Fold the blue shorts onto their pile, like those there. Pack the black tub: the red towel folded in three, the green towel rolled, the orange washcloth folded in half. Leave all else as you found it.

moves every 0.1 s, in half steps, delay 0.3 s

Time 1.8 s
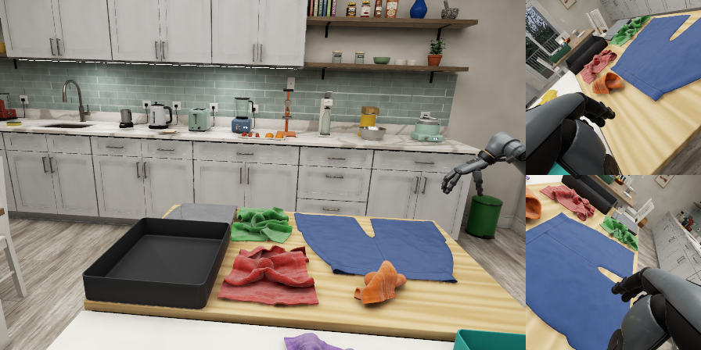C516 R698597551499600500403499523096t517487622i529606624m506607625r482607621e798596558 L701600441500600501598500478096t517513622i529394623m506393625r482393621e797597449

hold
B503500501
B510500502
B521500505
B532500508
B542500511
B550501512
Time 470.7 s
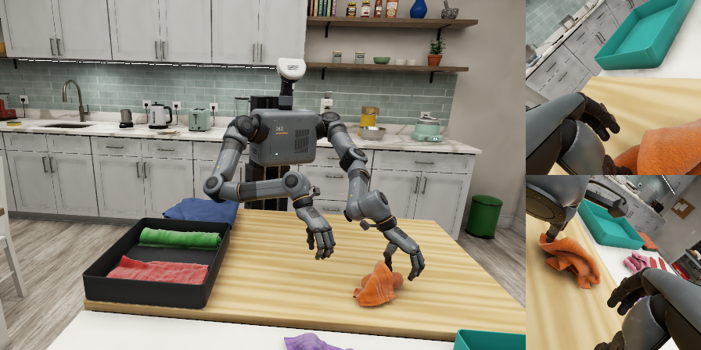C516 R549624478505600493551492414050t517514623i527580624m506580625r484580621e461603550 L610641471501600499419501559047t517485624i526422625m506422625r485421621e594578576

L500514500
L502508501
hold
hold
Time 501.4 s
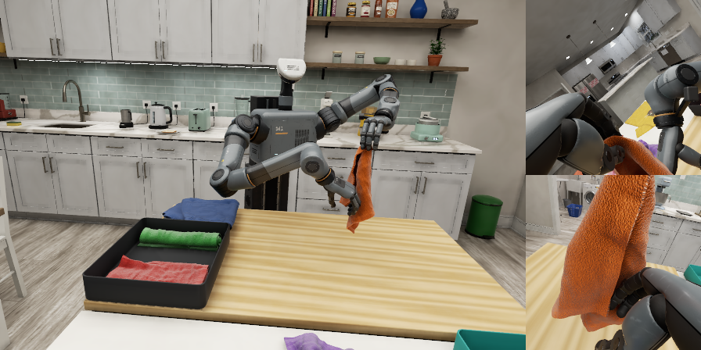C516 R574602516511591541596500472041t517518623i526576625m506575625r485576621e470593539 L588552517474587458546549574002t519458622i525440625m506442625r487446621e640504637

R500500507
hold
hold
R500498500
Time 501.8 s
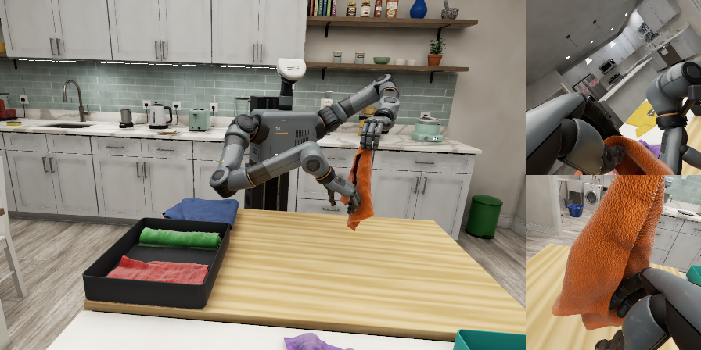C516 R574602519511591541596500472041t517518623i526576625m506575625r485576621e469594539 L588552518474587458546549574002t519458622i525440625m506442625r487446621e640504637

hold
hold
hold
hold
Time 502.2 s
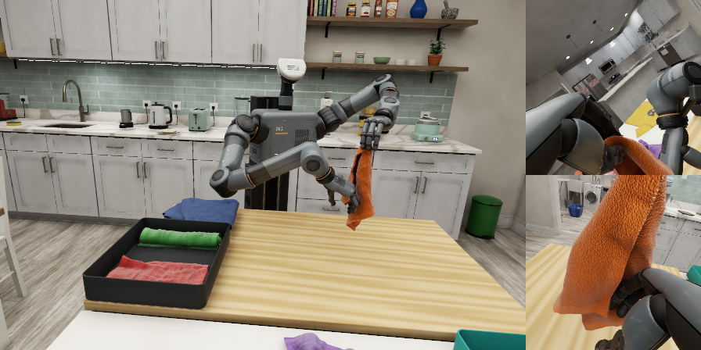C516 R574602519511591541596500472041t517518623i526576625m506575625r485576621e469594539 L588552517474587458546549574002t519458622i525440625m506442625r487446621e640504637

hold
hold
hold
hold
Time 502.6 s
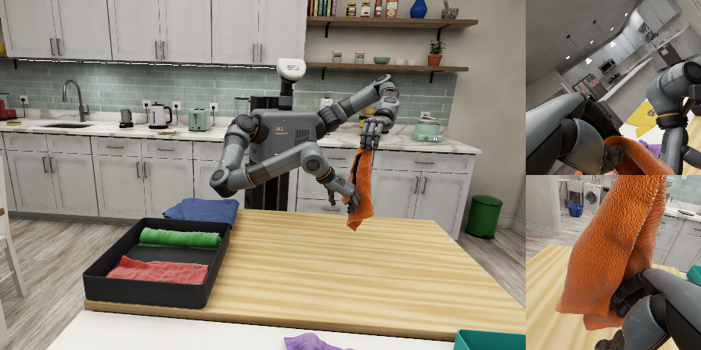C516 R574602519511591541596500472041t517518623i526576625m506575625r485576621e469594539 L588552517474587458546549574002t519458622i525440625m506442625r487446621e640504637

R501500503502502497500
R499502506505502496500
R498502508509502493500
R498502511510502492500
R498502511510502492500
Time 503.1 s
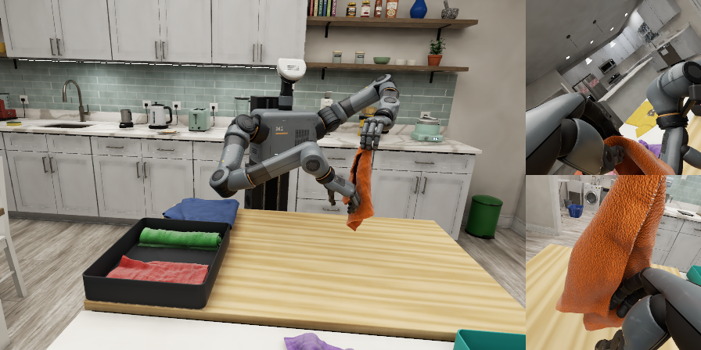C516 R574602519513590542596499472041t517518623i526576625m506575625r485576621e469594540 L588552517474587458546549574002t519458622i525440625m506442625r487446621e640504637

R497502512510502492500
R497502512511502490500
R498504511511502490500
R498504511511502493500
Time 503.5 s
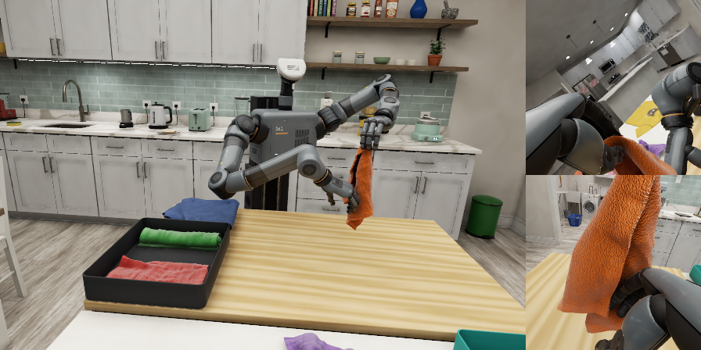C516 R574602521518586548595496470041t517518623i526576625m506575625r485576621e467597543 L588552517474587458546549574002t519458622i525440625m506442625r487446621e640504637

R498502511511502493500
R497502510510502492500
R497502510509502493500
R499502506506502494500
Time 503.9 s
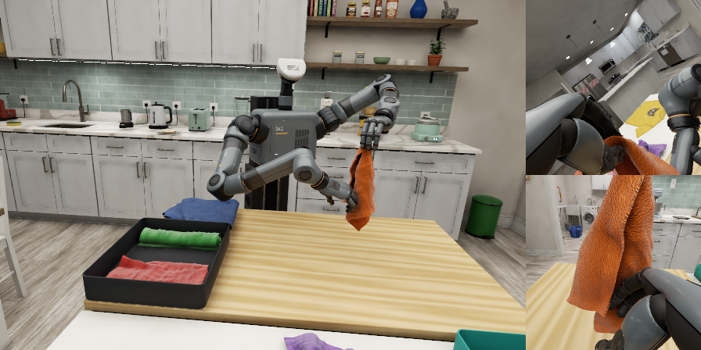C516 R574602524525581554595492468041t517518623i526576625m506575625r485576621e465601546 L588552517474587458546549574002t519458622i525440625m506442625r487446621e640504637

R500500504
R501500503501500498500
hold
hold
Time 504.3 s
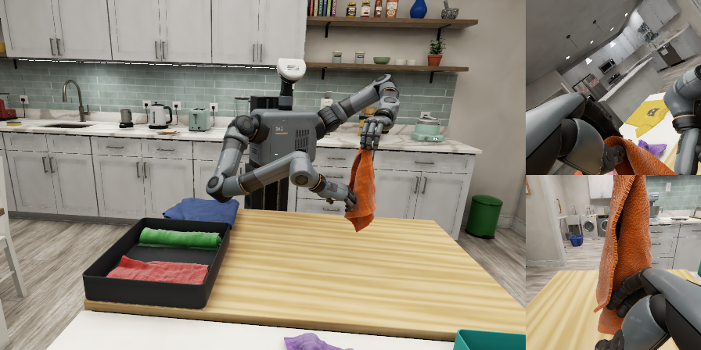C516 R574603526529576558594489466041t517518623i526576625m506575625r485576621e464603548 L588552518474587458546549574002t519458622i525440625m506442625r487446621e640504637

hold
hold
hold
hold
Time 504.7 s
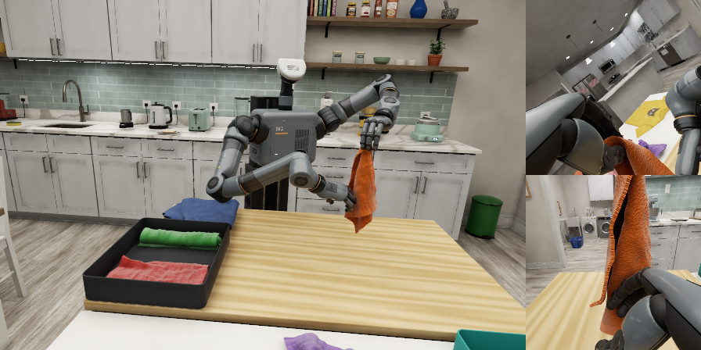C516 R574603526530576558594489467041t517518623i526576625m506575625r485576621e464603548 L588552517474587458546549574002t519458622i525440625m506442625r487446621e640504637

hold
hold
hold
hold
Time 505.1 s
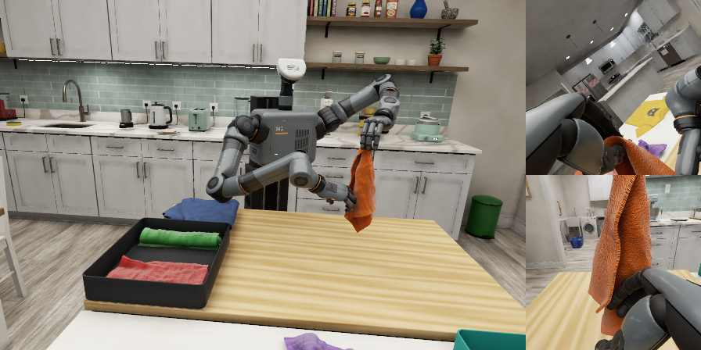C516 R574603526530576558594489467041t517518623i526576625m506575625r485576621e464603548 L588552517474587458546549574002t519458622i525440625m506442625r487446621e640504637

hold
hold
hold
hold
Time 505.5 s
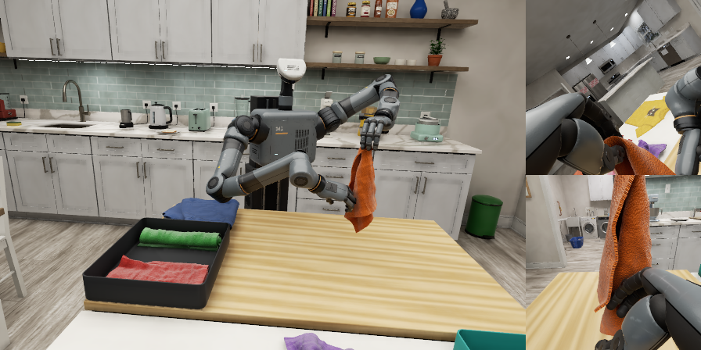C516 R574603526530576558594489467041t517518623i526576625m506575625r485576621e464603548 L588552517474587458546549574002t519458622i525440625m506442625r487446621e640504637

hold
hold
hold
hold
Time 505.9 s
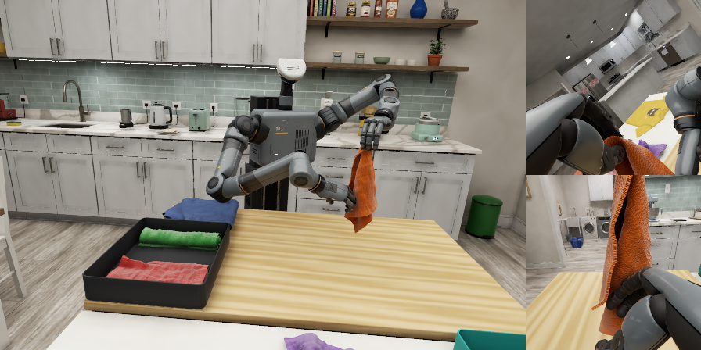C516 R574603526530576558594489467041t517518623i526576625m506575625r485576621e464603548 L588552517474587458546549574002t519458622i525440625m506442625r487446621e640504637

hold
hold
hold
hold
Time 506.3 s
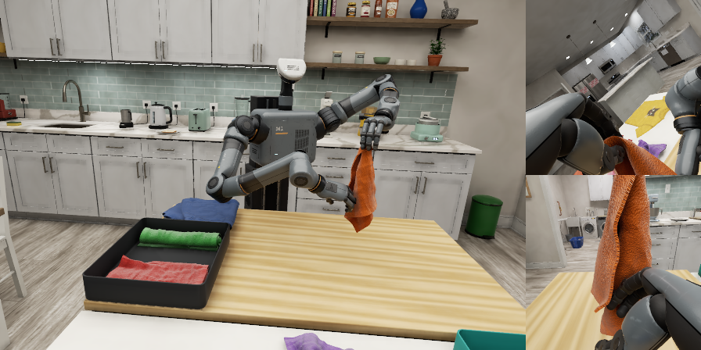C516 R574603526530576558594489467041t517518623i526576625m506575625r485576621e464603548 L588552517474587458546549574002t519458622i525440625m506442625r487446621e640504637

hold
hold
hold
hold
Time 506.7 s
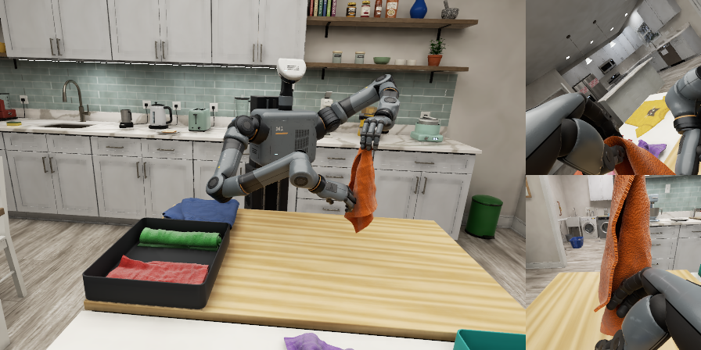C516 R574603526530576558594489467041t517518623i526576625m506575625r485576621e464603548 L588552517474587458546549574002t519458622i525440625m506442625r487446621e640504637

hold
hold
hold
hold
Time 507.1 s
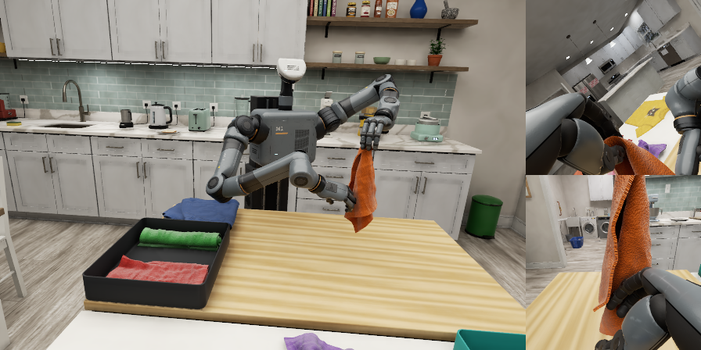C516 R574603526530576558594489467041t517518623i526576625m506575625r485576621e464603548 L588552517474587458546549574002t519458622i525440625m506442625r487446621e640504637

hold
hold
hold
hold
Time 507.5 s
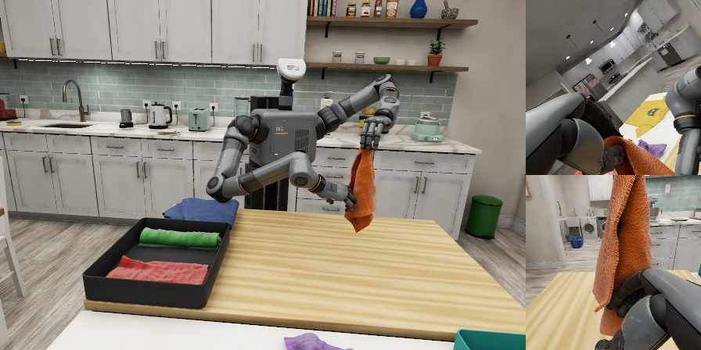C516 R574603526530576558594489467041t517518623i526576625m506575625r485576621e464603548 L588552517474587458546549574002t519458622i525440625m506442625r487446621e640504637

hold
hold
hold
hold
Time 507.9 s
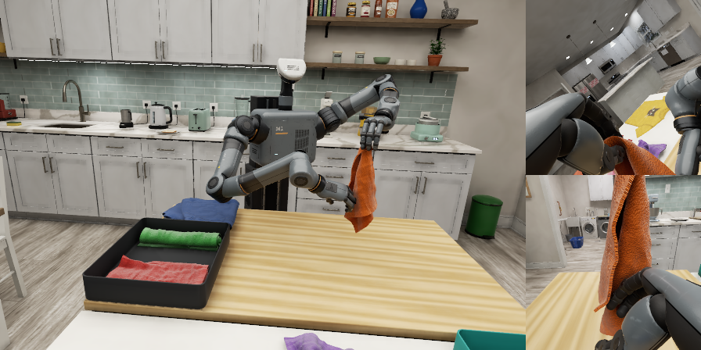C516 R574603526530576558594489467041t517518623i526576625m506575625r485576621e464603548 L588552517474587458546549574002t519458622i525440625m506442625r487446621e640504637

R501500503503506499500
R500500504503512499500
R500500507502518497500
R502500508502522497500
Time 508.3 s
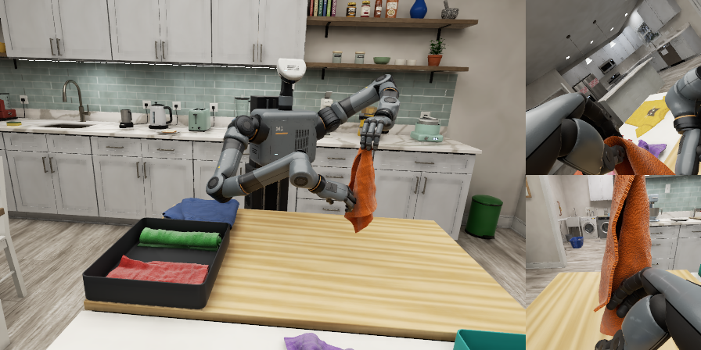C516 R574603526530576558593489466041t517518623i526576625m506575625r485576621e464603549 L588552517474587458546549574002t519458622i525440625m506442625r487446621e640504637

R502500508504524498500
R502500508504524498500
R504502509504524498500
R504502509504522498500
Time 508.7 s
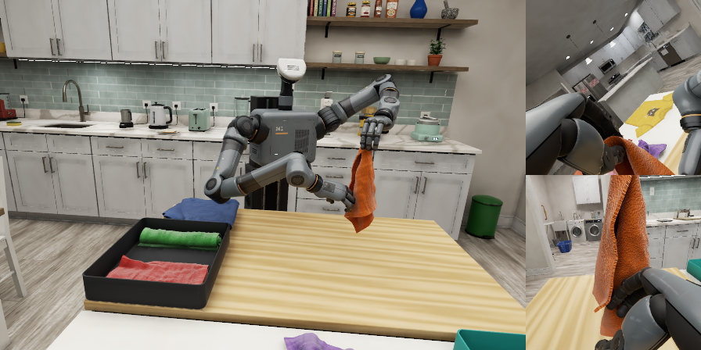C516 R574603527538574555589488455041t517518623i526576625m506575625r485576621e461605552 L588552517474587458546549574002t519458622i525440625m506442625r487446621e640504637

R504500509504522498500
R505500507502524497500
R505502507502524497500
R505500507502524497500
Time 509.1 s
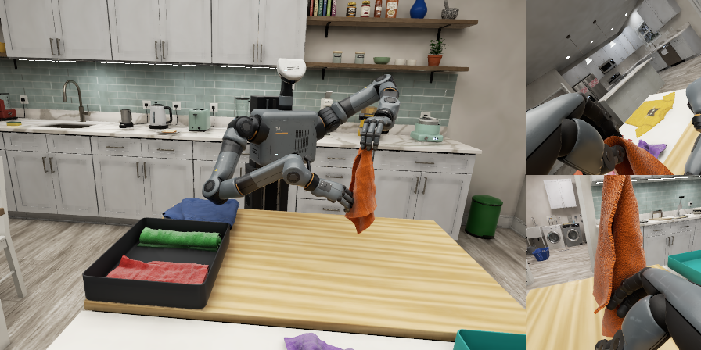C516 R575603529550572549578488438041t517518623i526576625m506575625r485576621e459610559 L588552517474587458546549574002t519458622i525440625m506442625r487446621e640504637

R505500507504524498500
R505500507504524498500
R507500509502524497500
R507500509502522497500
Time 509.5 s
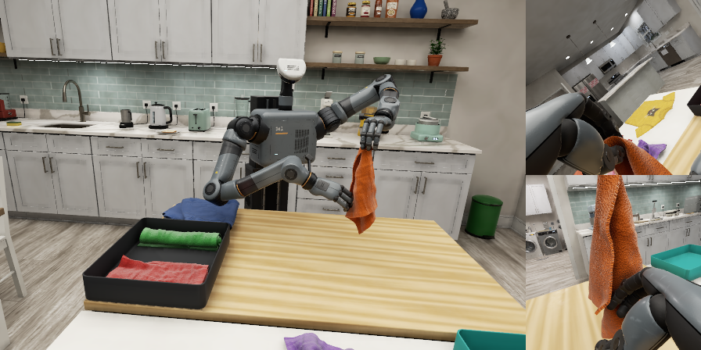C516 R577603530558570541567488427041t517518623i526576625m506575625r485576621e459613564 L588552517474587458546549574002t519458622i525440625m506442625r487446621e640504637

R507500509502522497500
R508502507503524499500
R508500507503524499500
R508500507502524497500
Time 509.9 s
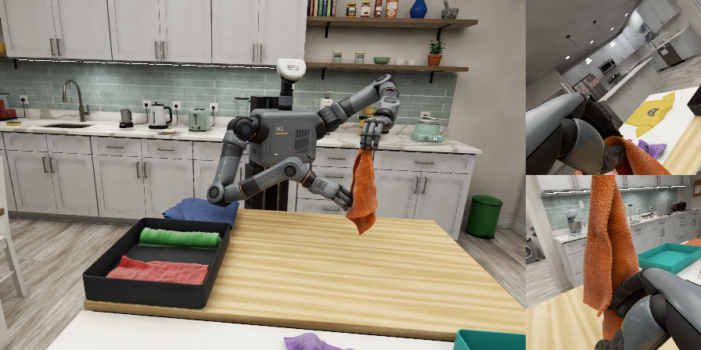C516 R578603531568567531551488415041t517518623i526576625m506575625r485576621e462619574 L588552518474587458546549574002t519458622i525440625m506442625r487446621e640504637

R508498507502524497500
R508498507503524499500
R509498505503524499500
R509500505501522498500
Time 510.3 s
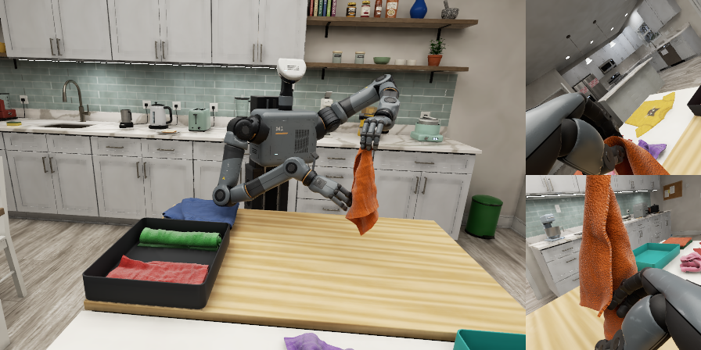C516 R580603532573565519534489407041t517518623i526576625m506575625r485576621e468622583 L588552517474587458546549574002t519458622i525440625m506442625r487446621e640504637

R509502505501520498500e520504521
R507500504503518499500e512502507
R505500503503514499500e506500497
R504500500500510500500e502498492
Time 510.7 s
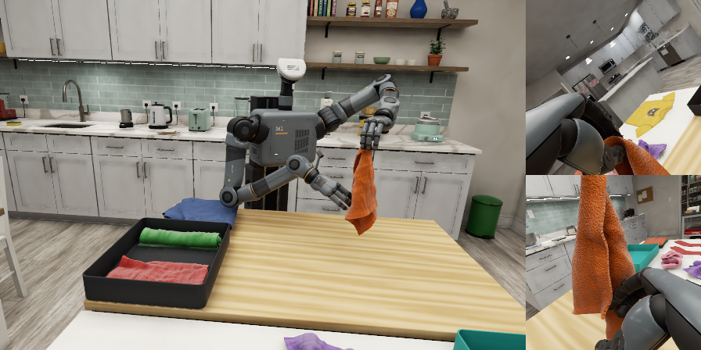C516 R582602532576564507518490402041t517518623i526576625m506575625r485576621e473624589 L588552517474587458546549574002t519458622i525440625m506442625r487446621e640504637

Re500498493
hold
hold
hold
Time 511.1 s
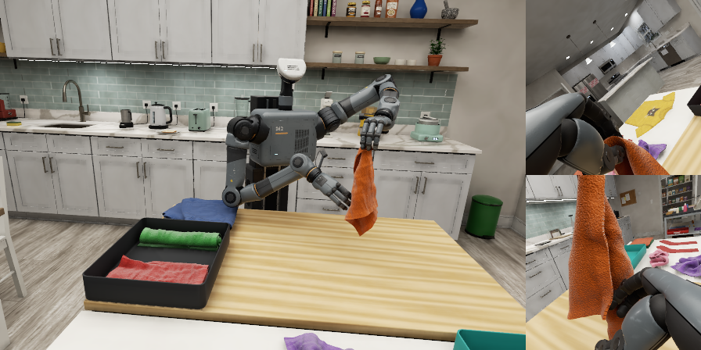C516 R583602533577564501508491401041t517518623i526576625m506575625r485576621e474624588 L588552517474587458546549574002t519458622i525440625m506442625r487446621e640504637

hold
hold
hold
hold
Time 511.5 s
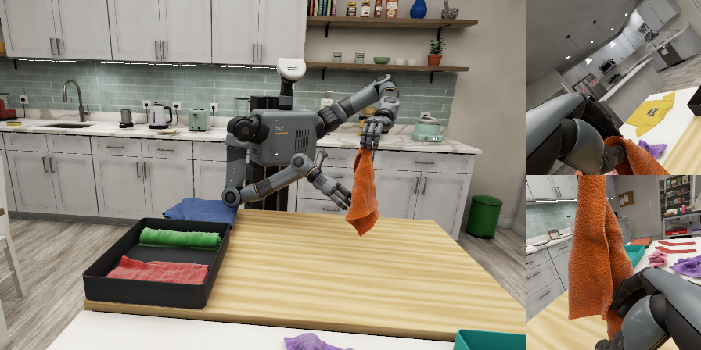C516 R583602533577564501508491401041t517518623i526576625m506575625r485576621e474624588 L588552518474587458546549574002t519458622i525440625m506442625r487446621e640504637

hold
hold
hold
hold
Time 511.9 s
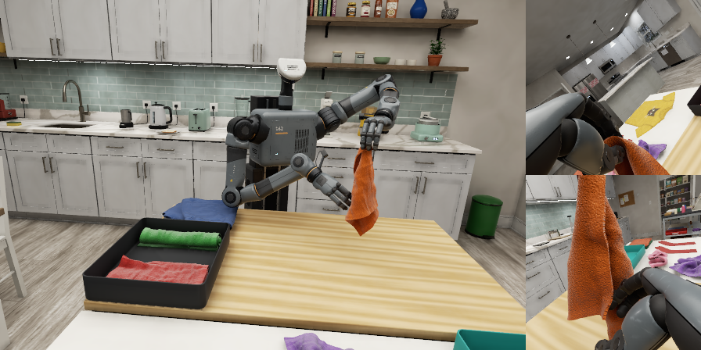C516 R583602533577564501508491401041t517518623i526576625m506575625r485576621e474624588 L588552517474587458546549574002t519458622i525440625m506442625r487446621e640504637

hold
hold
hold
hold
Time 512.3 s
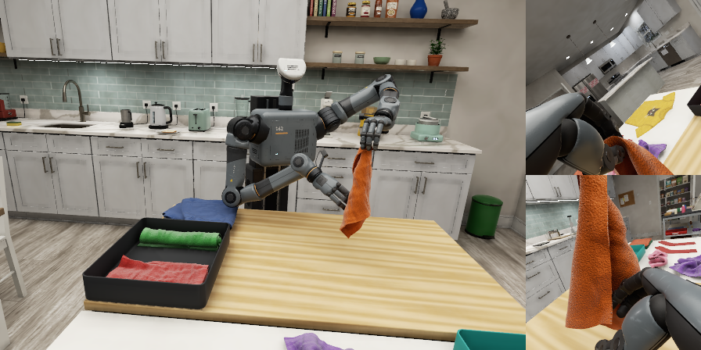C516 R583602533577564501508491401041t517518623i526576625m506575625r485576621e474624588 L588552517474587458546549574002t519458622i525440625m506442625r487446621e640504637

hold
hold
hold
hold
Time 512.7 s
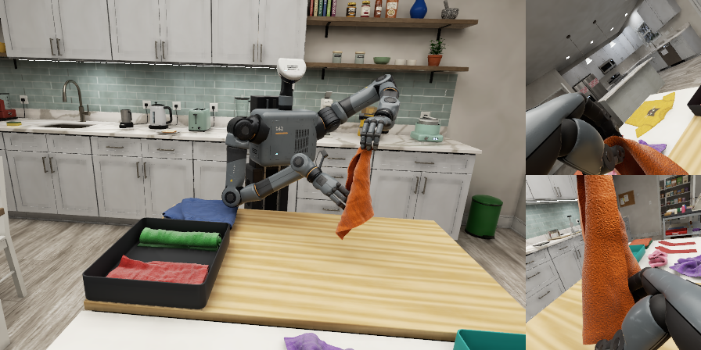C516 R583602533577564501508491401041t517518623i526576625m506575625r485576621e474624588 L588552517474587458546549574002t519458622i525440625m506442625r487446621e640504637

hold
hold
hold
hold
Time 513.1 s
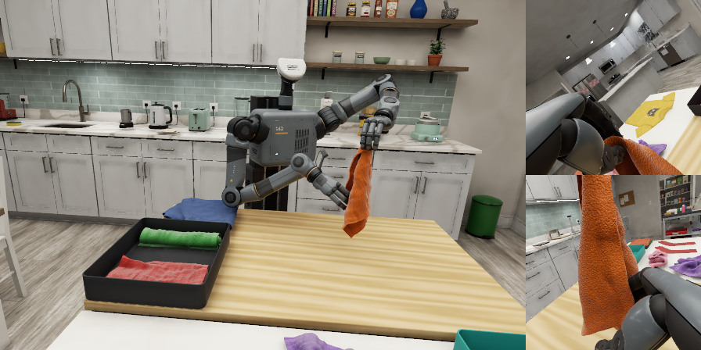C516 R583602533577564501508491401041t517518623i526576625m506575625r485576621e474624588 L588552517474587458546549574002t519458622i525440625m506442625r487446621e640504637

hold
hold
hold
hold
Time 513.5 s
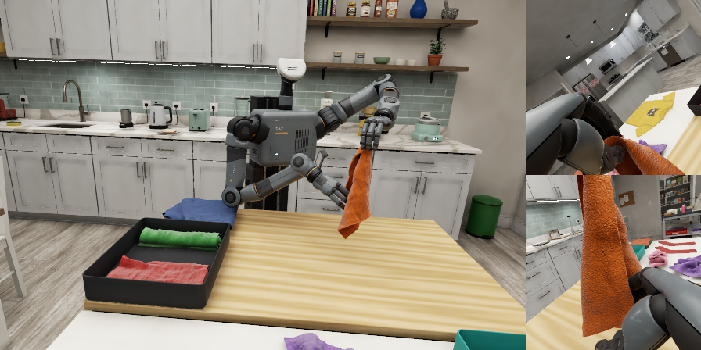C516 R583602533577564501508491401041t517518623i526576625m506575625r485576621e474624588 L588552517474587458546549574002t519458622i525440625m506442625r487446621e640504637

hold
hold
hold
hold
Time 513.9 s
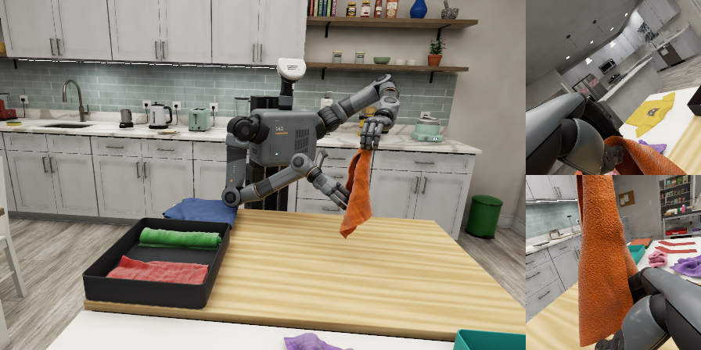C516 R583602533577564501508491401041t517518623i526576625m506575625r485576621e474624588 L588552517474587458546549574002t519458622i525440625m506442625r487446621e640504637

hold
hold
hold
hold
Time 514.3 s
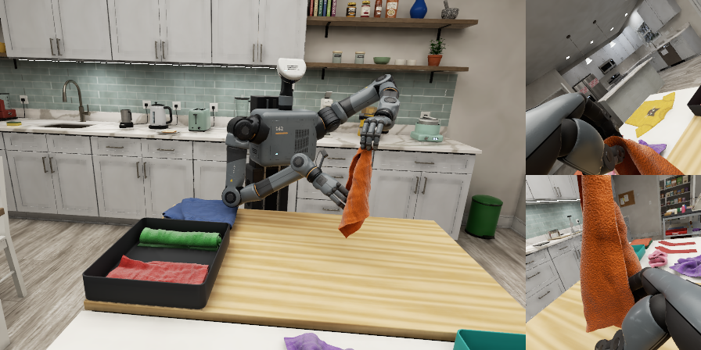C516 R583602533577564501508491401041t517518623i526576625m506575625r485576621e474624588 L588552517474587458546549574002t519458622i525440625m506442625r487446621e640504637

hold
hold
hold
hold
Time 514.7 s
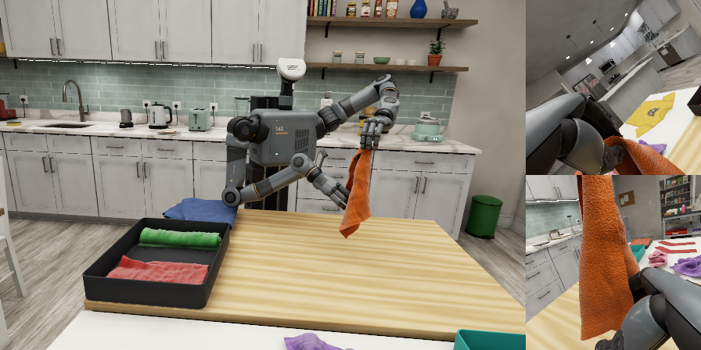C516 R583602533577564501508491401041t517518623i526576625m506575625r485576621e474624588 L588552517474587458546549574002t519458622i525440625m506442625r487446621e640504637

hold
hold
hold
hold
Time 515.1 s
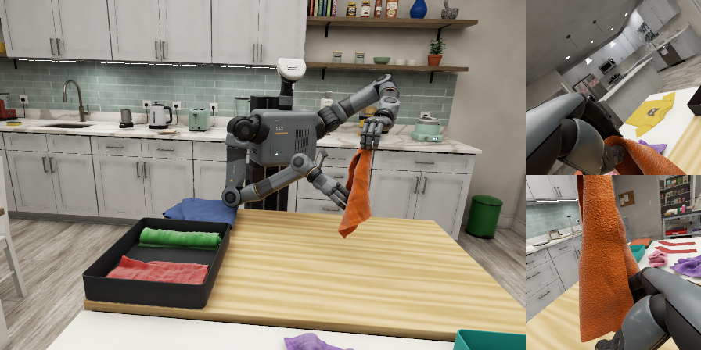C516 R583602533577564501508491401041t517518623i526576625m506575625r485576621e474624588 L588552517474587458546549574002t519458622i525440625m506442625r487446621e640504637

hold
hold
hold
hold
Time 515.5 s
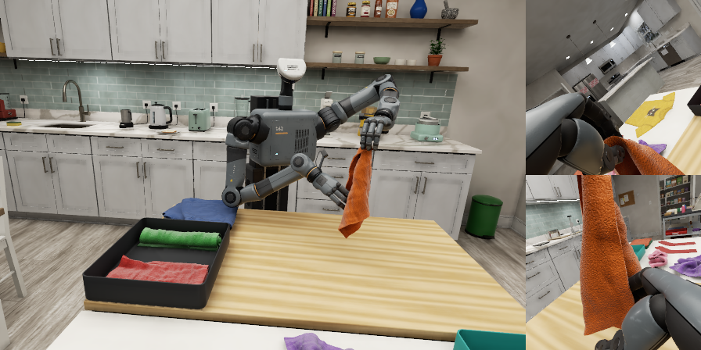C516 R583602533577564501508491401041t517518623i526576625m506575625r485576621e474624588 L588552517474587458546549574002t519458622i525440625m506442625r487446621e640504637

hold
hold
hold
hold
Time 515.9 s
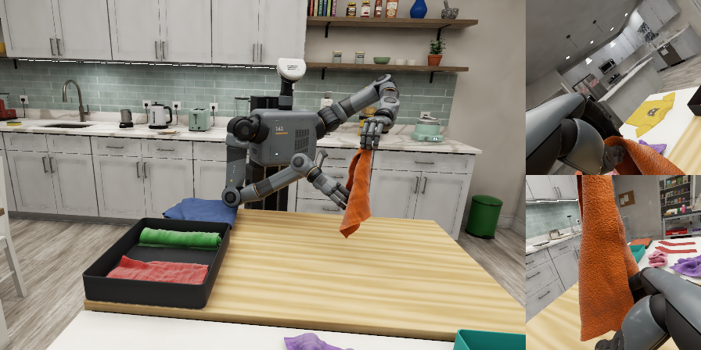C516 R583602533577564501508491401041t517518623i526576625m506575625r485576621e474624588 L588552517474587458546549574002t519458622i525440625m506442625r487446621e640504637

hold
hold
hold
hold
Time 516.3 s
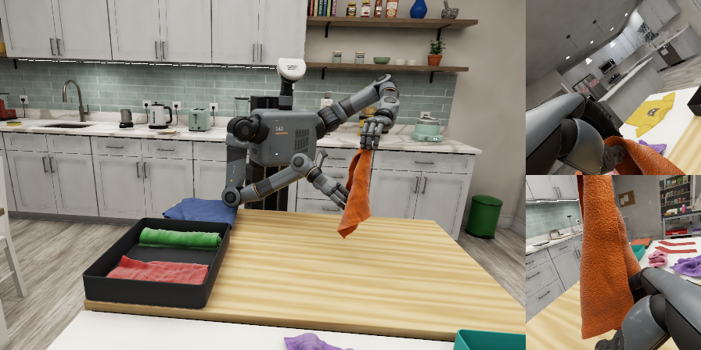C516 R583602533577564501508491401041t517518623i526576625m506575625r485576621e474624588 L588552517474587458546549574002t519458622i525440625m506442625r487446621e640504637

R503500502502506501500t500501500r500498500e505500496
R505500503501512503500e511500490
R509498505501516503500t500505500i500497500m500498500r501494500e515498483
R510498506501520503500t500501500i500499500m500499500r500499500e518496473
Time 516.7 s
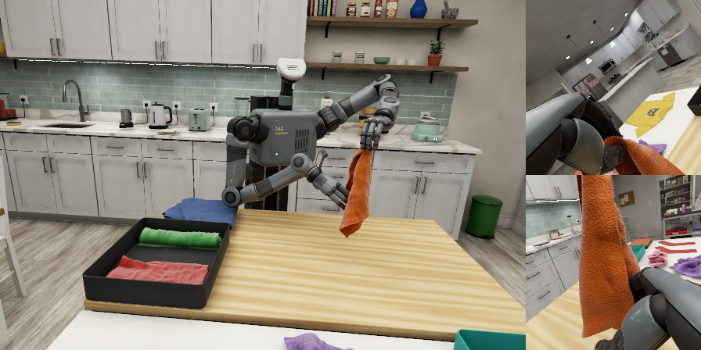C516 R583602533577564501508491401041t517518623i526576625m506575625r485576621e475624587 L588552517474587458546549574002t519458622i525440625m506442625r487446621e640504637

R511496504501522505500t500504500i500498500m500498500r500496500e521492468
R511498504501522505500t500499500m500499500r500502500e525490466
R511498504502522504500r500502500e526490464
R511498504501520503500t500499500e527490465
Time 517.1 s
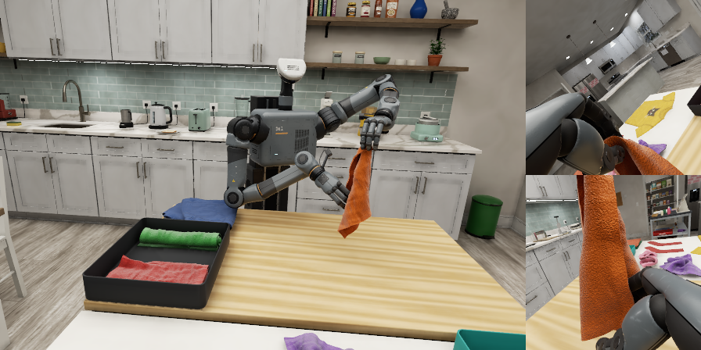C516 R585602533575565491495492400037t517521624i526574625m506574625r485572621e478623582 L588552518474587458546549574002t519458622i525440625m506442625r487446621e640504637

R511498504500518504500e530490473
R510498503501516505500e530492480
R508498502501512503500e522492483
R504498500502508501500e515492483
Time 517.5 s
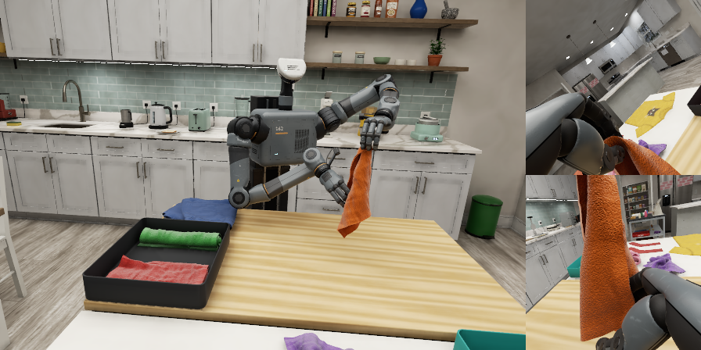C516 R587602534571567480479493402037t517520624i526573625m506573625r485573621e484621576 L588552517474587458546549574002t519458622i525440625m506442625r487446621e640504637

R502500501500504500500e506496490
R499500502500502500500
hold
R500498500
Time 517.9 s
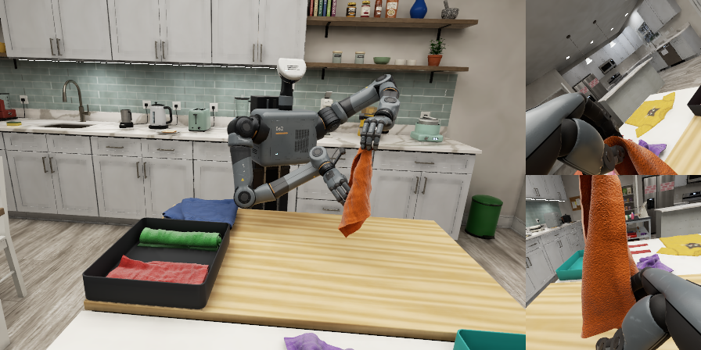C516 R588601534568569475471493404037t517520624i526573625m506573625r485573621e487620573 L588552518474587458546549574002t519458622i525440625m506442625r487446621e640504637

hold
hold
hold
hold
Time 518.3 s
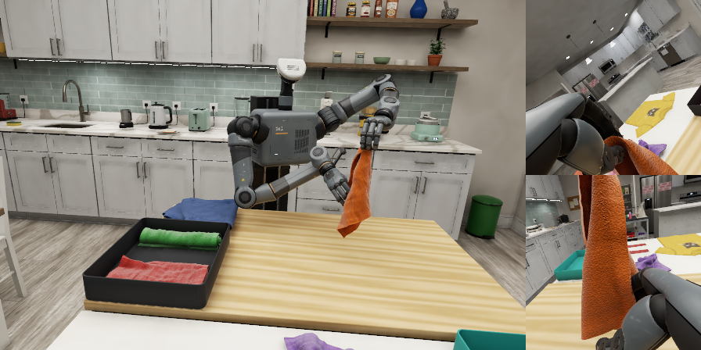C516 R588601534568569474471493405037t517520624i526573625m506573625r485573621e488620573 L588552518474587458546549574002t519458622i525440625m506442625r487446621e640504637

hold
hold
hold
hold
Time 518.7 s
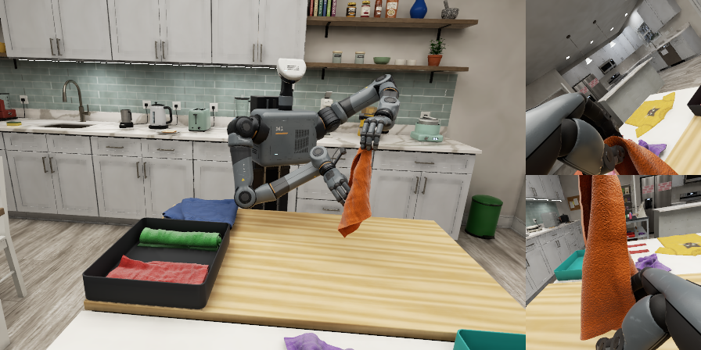C516 R588601534568569474471493405037t517520624i526573625m506573625r485573621e488620573 L588552518474587458546549574002t519458622i525440625m506442625r487446621e640504637

hold
hold
Rt500501500r500497500e497496489
R499500497t500505499i500497499m500498499r501494500
Rt500502500i500498500m500498500r500498500e493492480
